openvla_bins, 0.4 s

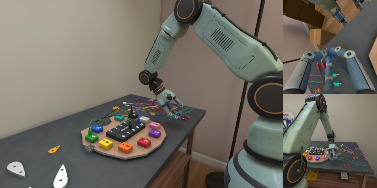R 187 110 814, 61 79 0, -73 56 40, 2, tips 0 -7 143, 10 1 144, -11 2 144. Base. Camera 1143, 3 -96 -27

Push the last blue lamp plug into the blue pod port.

123 124 128 130 129 130 45 128 127 129 127 129 128 129 129 129 128 128 128
